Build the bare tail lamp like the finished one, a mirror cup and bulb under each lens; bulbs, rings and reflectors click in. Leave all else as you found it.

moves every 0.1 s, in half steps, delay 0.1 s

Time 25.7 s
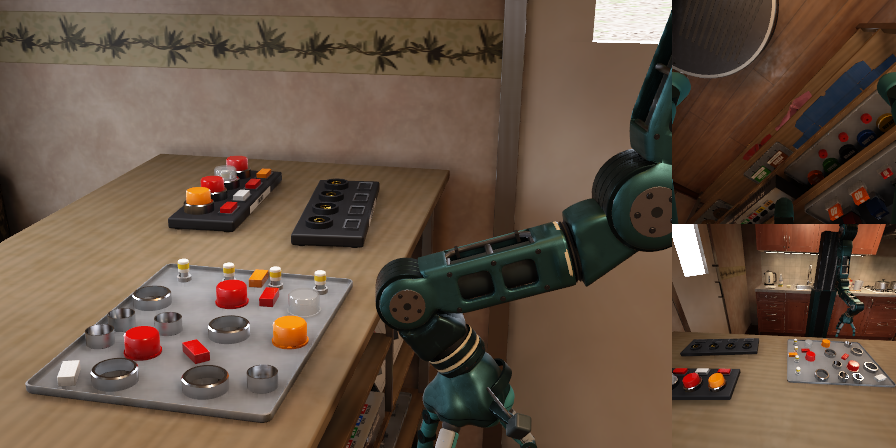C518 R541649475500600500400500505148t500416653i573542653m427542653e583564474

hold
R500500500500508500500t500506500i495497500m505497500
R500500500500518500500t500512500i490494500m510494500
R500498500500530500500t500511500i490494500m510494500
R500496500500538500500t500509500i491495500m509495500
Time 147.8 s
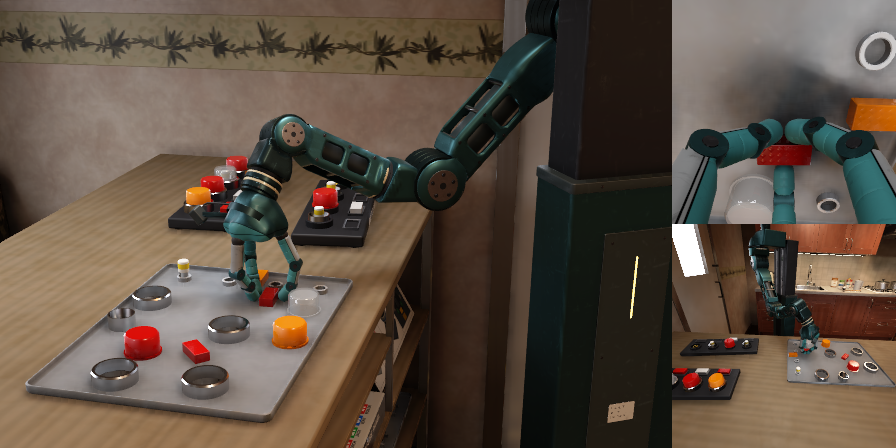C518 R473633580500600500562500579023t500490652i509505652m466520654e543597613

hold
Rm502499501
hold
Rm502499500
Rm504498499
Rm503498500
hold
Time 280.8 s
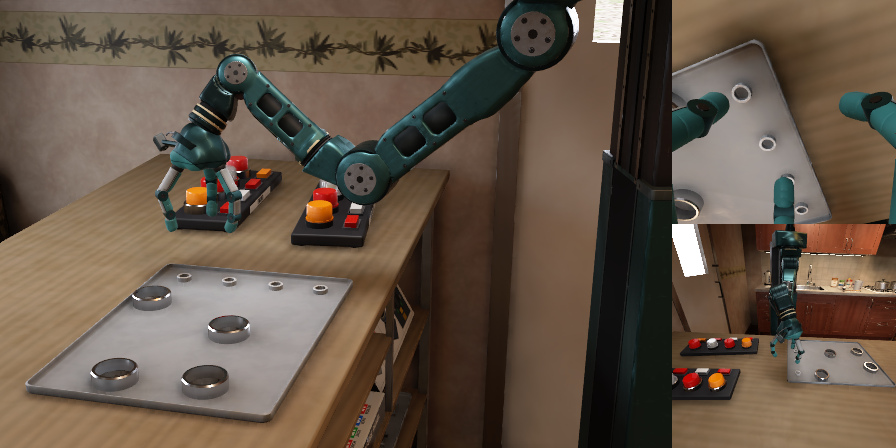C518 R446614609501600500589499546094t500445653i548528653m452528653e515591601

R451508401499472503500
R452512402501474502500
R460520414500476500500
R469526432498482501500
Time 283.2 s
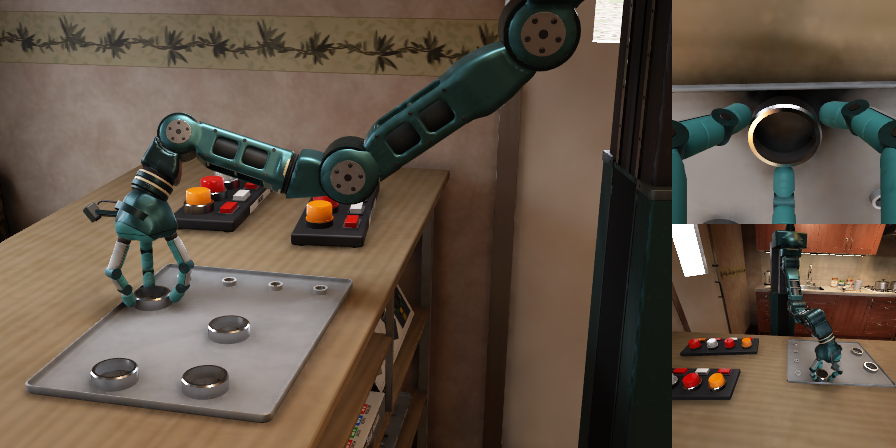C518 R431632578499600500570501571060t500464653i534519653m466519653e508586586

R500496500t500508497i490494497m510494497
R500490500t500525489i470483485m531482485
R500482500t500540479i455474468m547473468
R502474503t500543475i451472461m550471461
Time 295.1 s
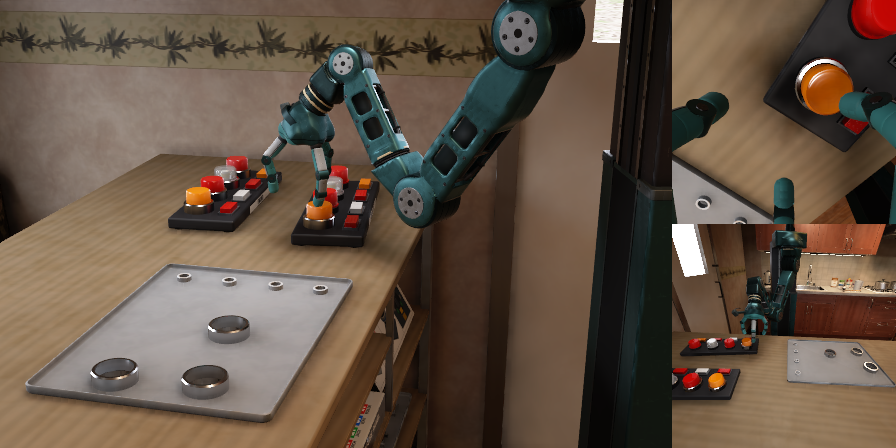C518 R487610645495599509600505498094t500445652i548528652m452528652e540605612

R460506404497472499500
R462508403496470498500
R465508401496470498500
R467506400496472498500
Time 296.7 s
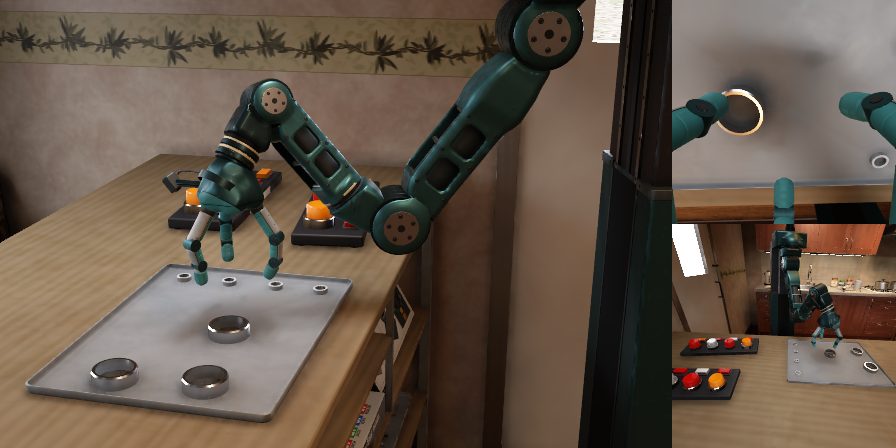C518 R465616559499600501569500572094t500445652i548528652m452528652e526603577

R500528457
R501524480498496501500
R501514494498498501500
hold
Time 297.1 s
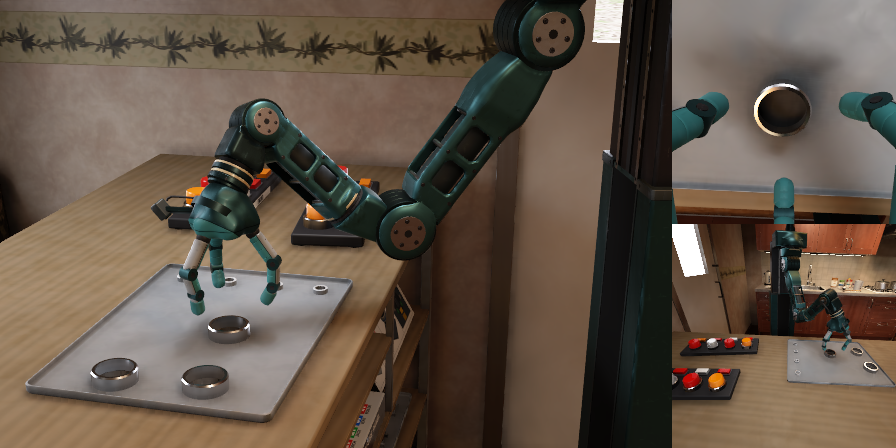C518 R465621549500600500563500578094t500445652i548528652m452528652e528603572

hold
R500500500
R500502500t500503500i497498500m503498500
R500512500t500505500i495497500m505497500
R497526499t500505500
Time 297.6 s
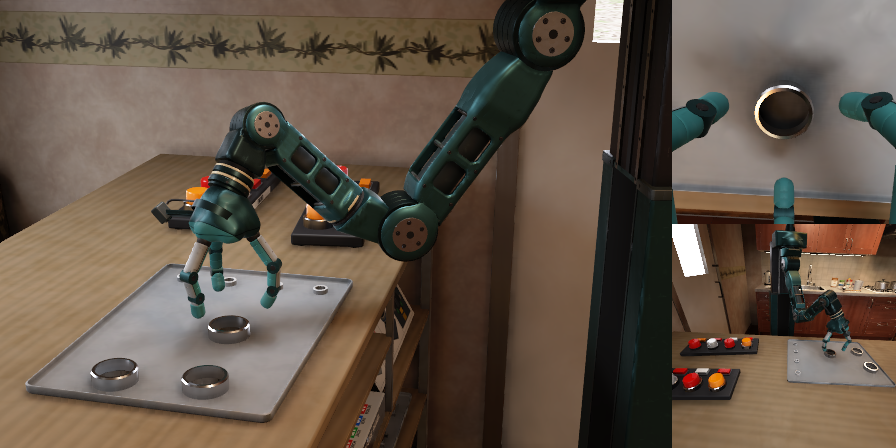C518 R465622549500600500563500578093t500445652i548528652m452528652e528604573

R497534499t500505500i496497500m505497500
R498534501t500505500i496497500m504497500
R500530500t500505500i496498500m504498500
R500522500t500505500i496498500m504498500
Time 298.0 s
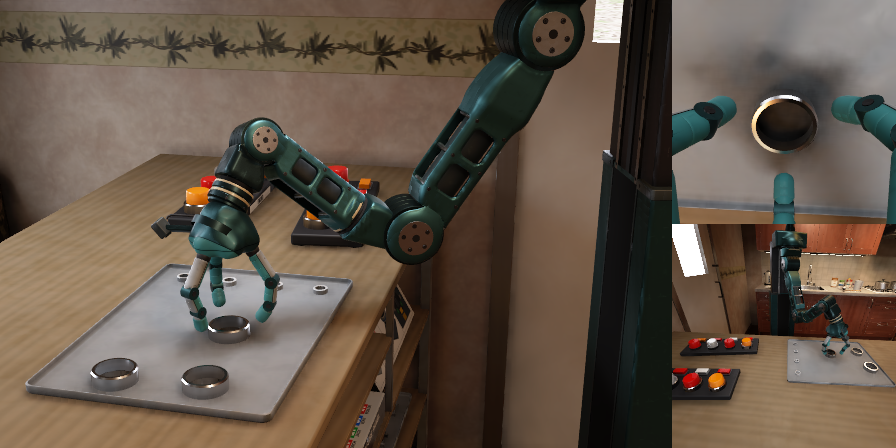C518 R465628549500600500563500578080t500451652i542524652m458524652e531605573

R500512500t500505500i496498500m504498500
R500506500t500505500i496498500m504498500
Rt500505500i496498500m504498500
Rt500505500i496498500m504498500
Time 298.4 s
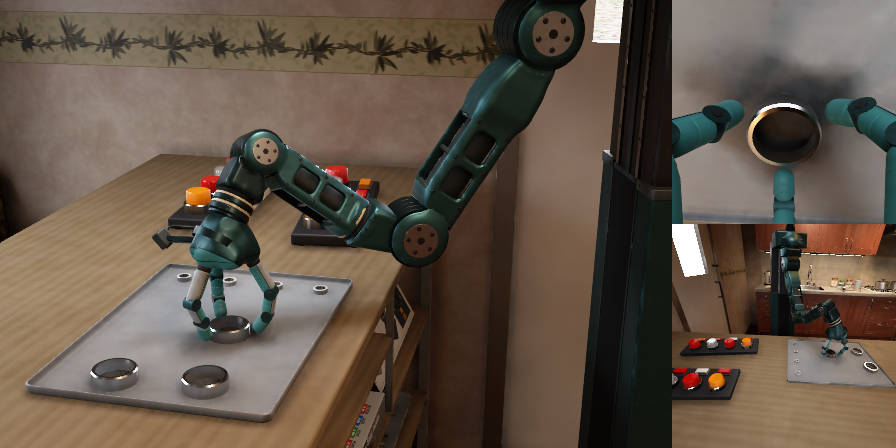C518 R465632549500600500563500578070t500458652i538522652m462522652e532606573

Rt500505500i496498500m504498500
Rt500505500i496498500m504498500
Rt500505500i496498500m504498500
Rt500505500i496498500m504498500
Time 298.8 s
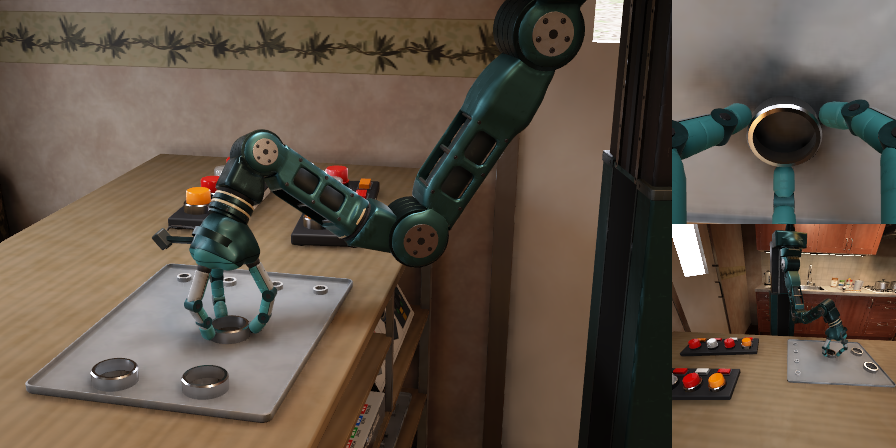C518 R465632549500600500563500578059t500464652i534519652m466519652e532606573

R500498500t500501500i499499500m501499500
R500488500t500517494i478488492m522488492
R499476503t500533484i460477476m540477476
R499466517500502500500t500543474i451472461m550471461
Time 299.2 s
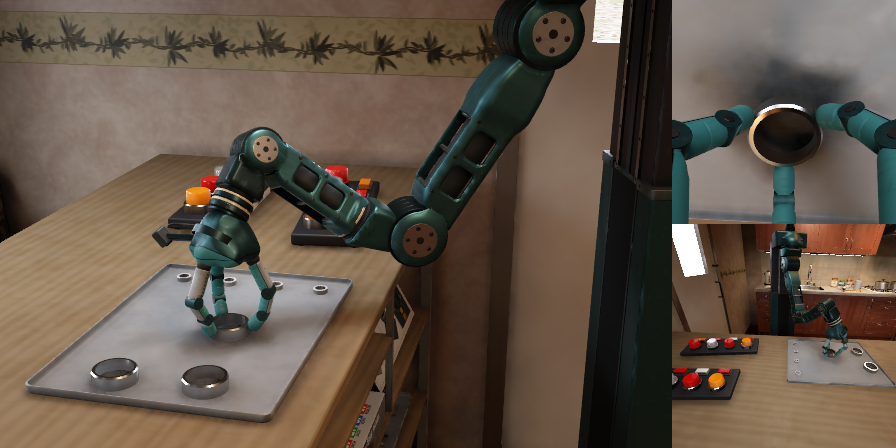C518 R465630549500600500563500578054t500466652i531518652m469518652e532606573

R499460534500506500500t500542475i452472462m548472462
R497462557500512500500i453473464m548472464
R497466579500518500500t500541476
R501474595500522500500
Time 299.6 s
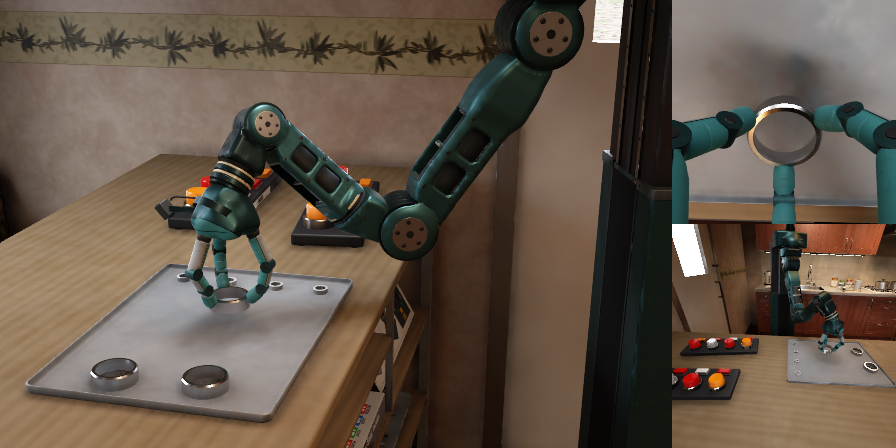C518 R464621560499600500569501572052t500467652i530517651m470518652e529604578

R503480606500524500500
R505484609501524497500
R507484608502524499500
R509484607500524500500
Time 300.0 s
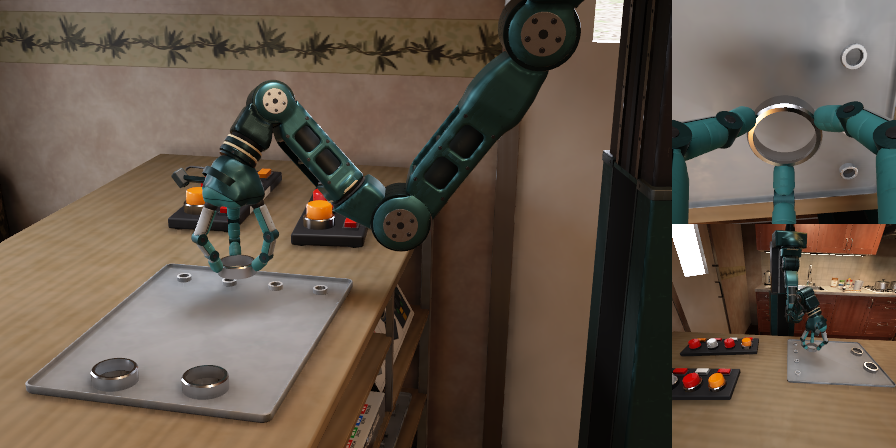C518 R465618580500600499579500561052t500467652i530517651m470517652e528604585

R511484608500526500500
R514484608502526499500
R519484608502524499500
R520484607502524499500
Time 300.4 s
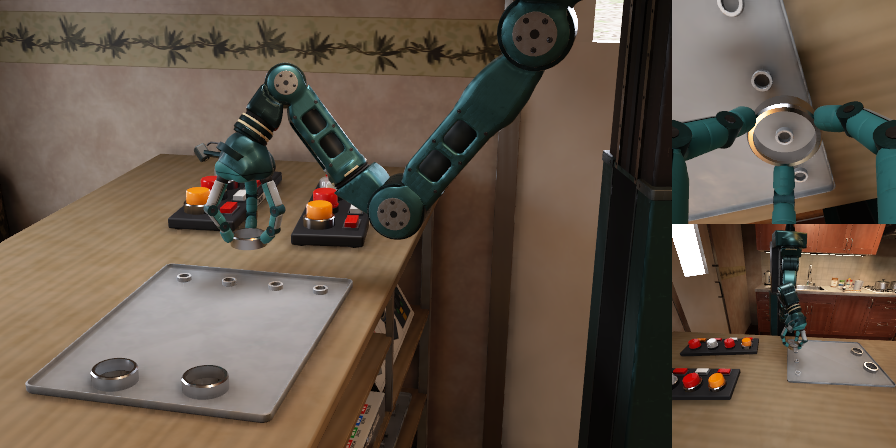C518 R468615603500600499589500545052t500467652i530517651m470517652e529603596

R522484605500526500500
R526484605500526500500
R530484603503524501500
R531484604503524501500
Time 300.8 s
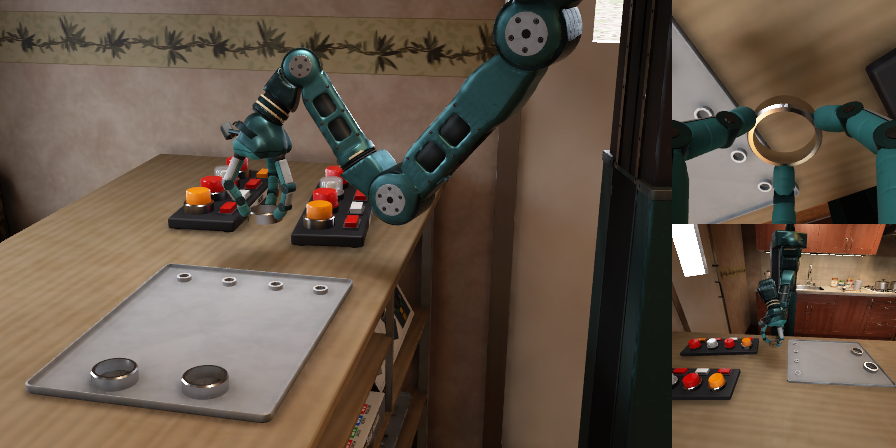C518 R473611625500600499596501528052t500467652i530517651m470517652e530601607

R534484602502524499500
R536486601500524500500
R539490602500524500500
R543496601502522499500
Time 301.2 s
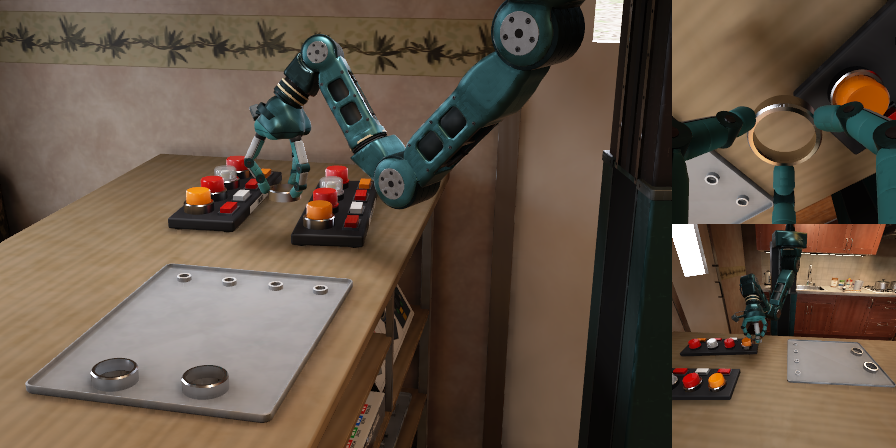C518 R480608647499600499599501510043t500471651i526515650m474515651e533598618

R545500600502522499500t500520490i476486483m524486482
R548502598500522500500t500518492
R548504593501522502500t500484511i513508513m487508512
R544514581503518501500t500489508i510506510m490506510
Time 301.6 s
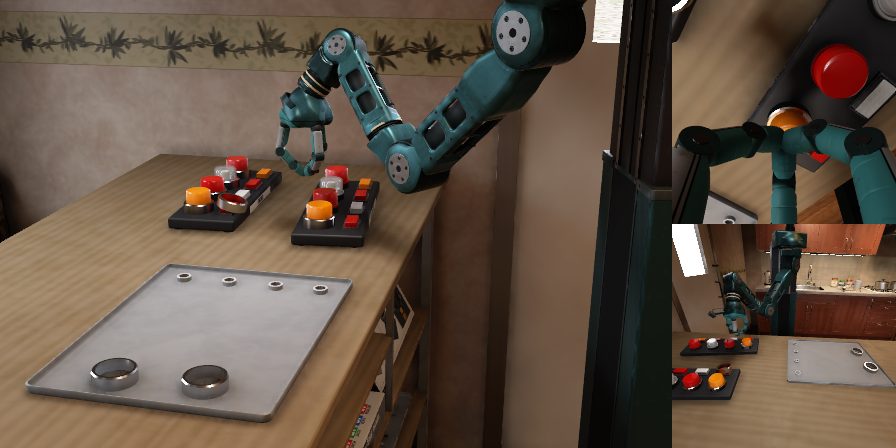C518 R490608668499600499600501494000t500493645i505503643m495503643e538595628

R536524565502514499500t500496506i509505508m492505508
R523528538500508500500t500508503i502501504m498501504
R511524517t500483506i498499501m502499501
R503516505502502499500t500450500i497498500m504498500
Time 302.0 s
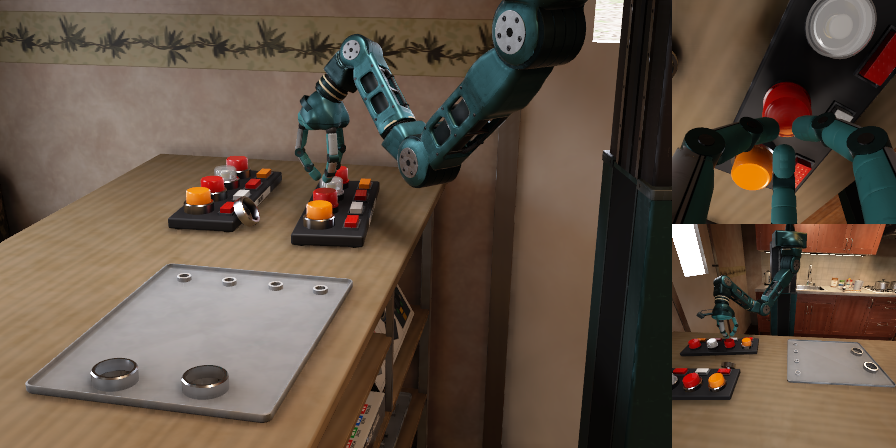C518 R497613680499600499599501485013t500488653i514508652m486508653e543594633

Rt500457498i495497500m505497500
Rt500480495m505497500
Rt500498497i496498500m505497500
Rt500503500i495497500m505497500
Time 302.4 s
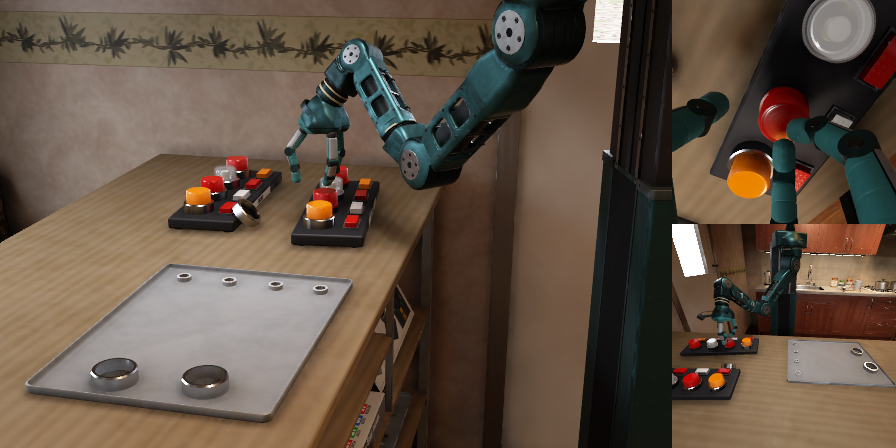C518 R497614681500600500599500485034t500446653i510506653m491505653e544594632

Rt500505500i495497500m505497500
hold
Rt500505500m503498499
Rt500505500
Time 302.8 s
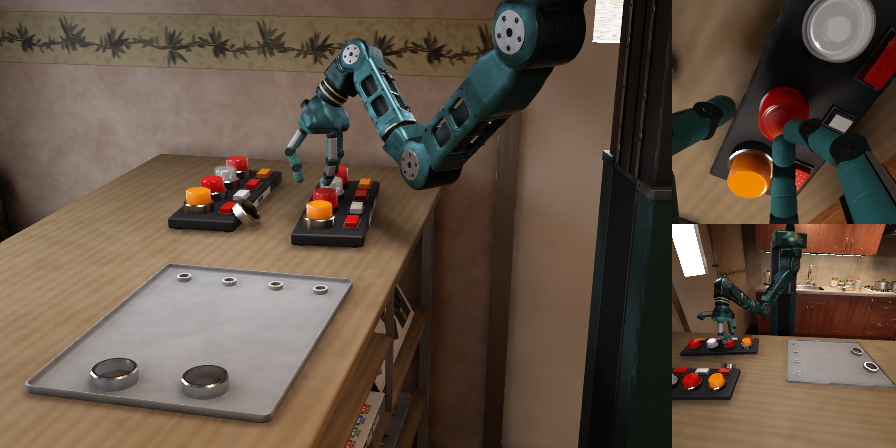C518 R497614681500600500599500485027t500451652i507504654m494504654e544594632

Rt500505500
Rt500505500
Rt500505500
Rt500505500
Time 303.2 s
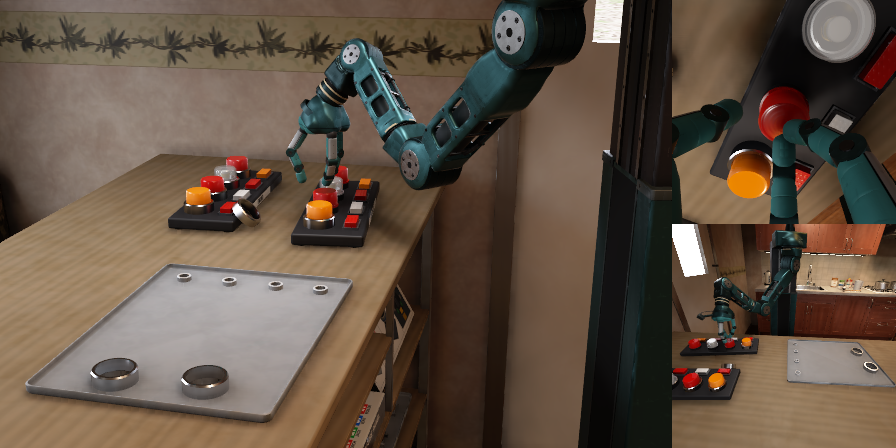C518 R497614681500600500599500485023t500456653i507504654m494504654e544594632

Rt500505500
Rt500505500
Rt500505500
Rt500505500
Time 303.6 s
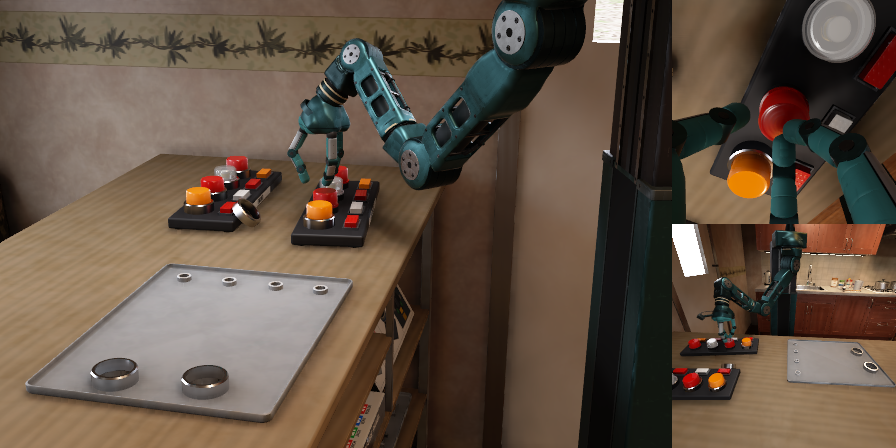C518 R497614681500600500599500485019t500462653i507504654m494504654e544594632

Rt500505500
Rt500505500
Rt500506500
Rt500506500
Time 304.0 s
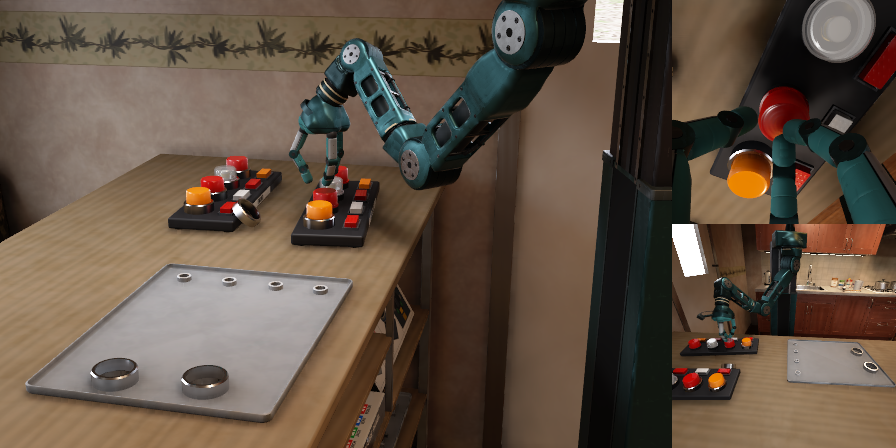C518 R497614681500600500599500485015t500469653i507504654m494504654e544594632

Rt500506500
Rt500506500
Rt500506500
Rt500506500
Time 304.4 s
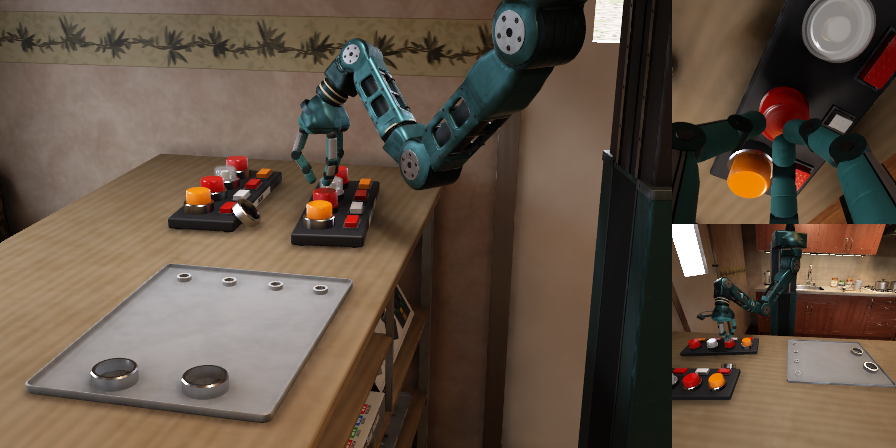C518 R497614681500600500599500485010t500476653i507504654m494504654e544594632

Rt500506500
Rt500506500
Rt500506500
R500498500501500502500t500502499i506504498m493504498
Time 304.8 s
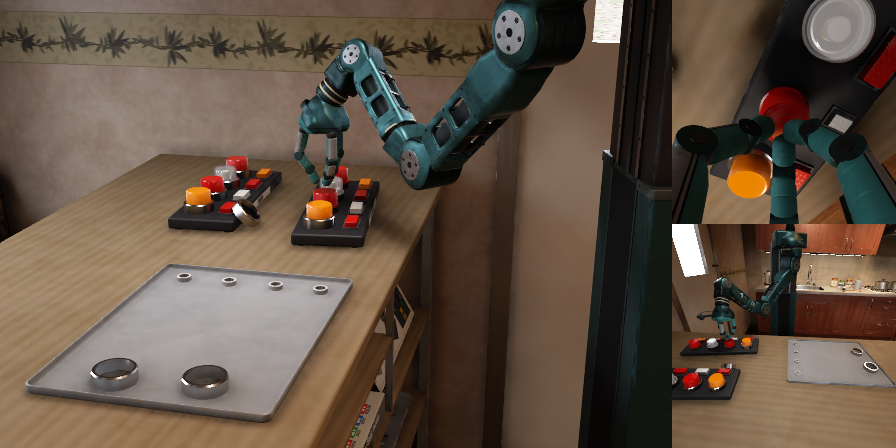C518 R497614681500600500599500485005t500484653i507504654m494504654e544594632

R497496499501500504500t500494499i511506498m488507498
R492492498500500507500t500488500i516509499m484509499
R486490497502500511500t500484500i517510500m482510500
R482490495503500515500t500482500i517510500m483510500
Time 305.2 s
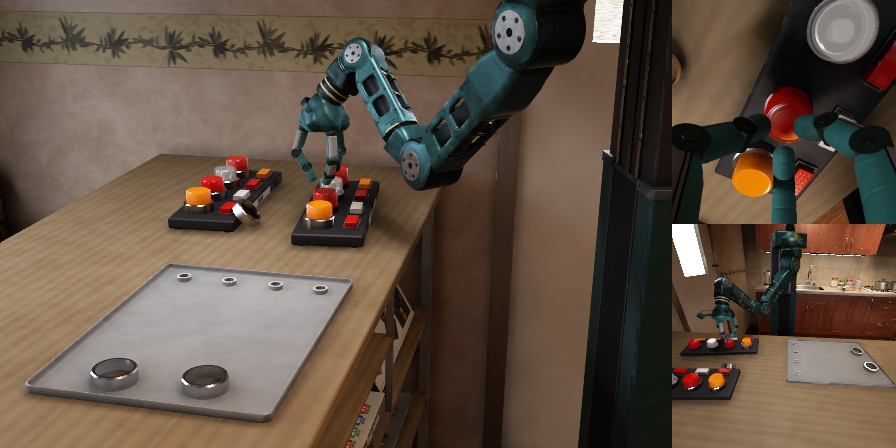C518 R495613680496600500599504485027t500477652i518510652m482510652e544595632

R479490494502500518500t500482500i517510500m483510500
R477490494503502519500t500484500i515509500m485509500
R475492495504502521500
R474496493503500522500
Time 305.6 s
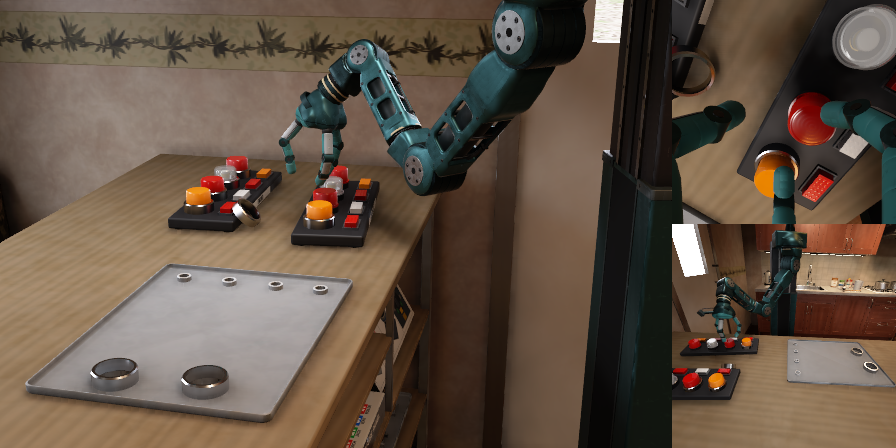C518 R490611680483598503597517484070t500456652i537521652m463521652e545597631

R475500495503500522500
R475500495504500521500
R477504494503502519500
R474504493504502521500
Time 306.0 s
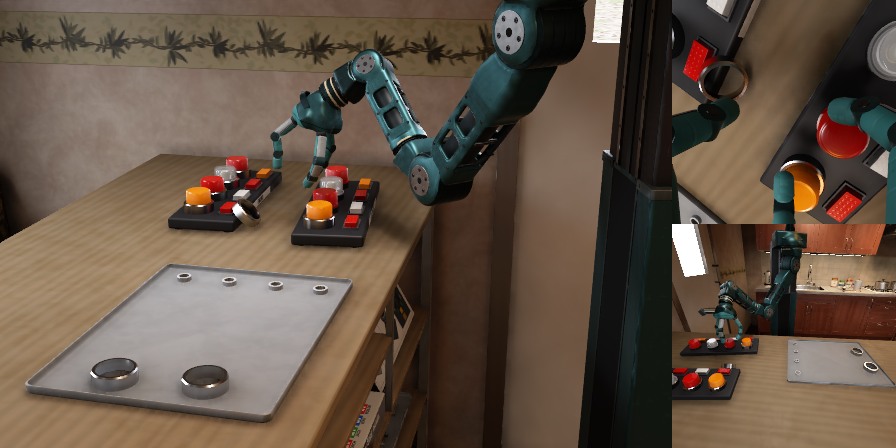C518 R485610679468594506593533485077t500453652i540523652m460523652e548600628

R474508493504500521500
R474510493503500522500
R475514495503500522500
R475518495504502521500
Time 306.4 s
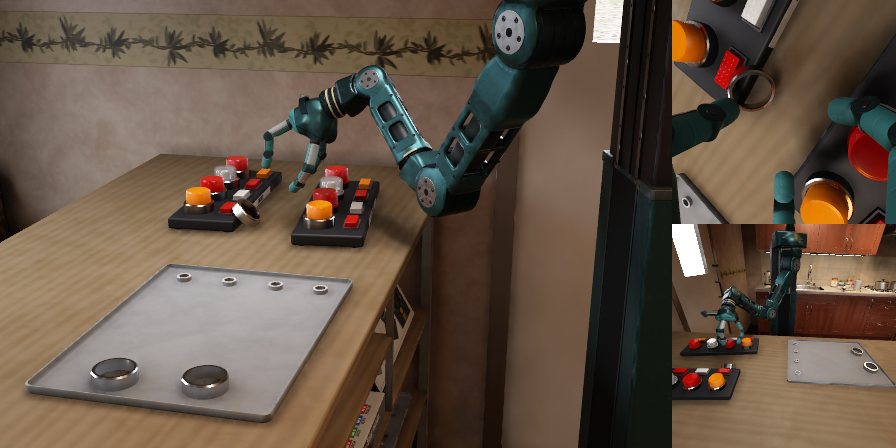C518 R479612677454588508587547485077t500453652i540523652m459523652e550604623

R475520495504502521500
R475522495503500519500
R475524495504500521500
R477524494504500521500
